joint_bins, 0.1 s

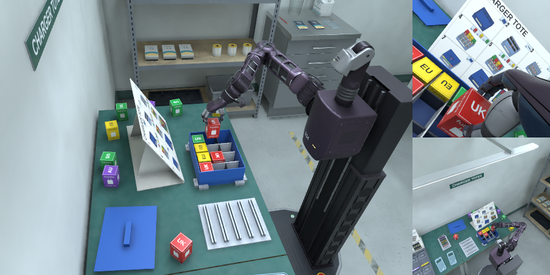R joints 120 73 -122 132 58 -63 68, 448 -238 165, 4 0 -100, 100 0 4, 46, tips 12 10 104, 20 68 105, 5 68 105, -9 35 47, -18 35 43. Torso joints 615. Base. Camera 737 810 998, -19 -74 -65, -98 20 6

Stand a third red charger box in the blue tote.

128 127 128 127 129 129 128 99 128 128 128 128 128 128 128 128 128 128 128 128 128 128 128 128 128 128 128
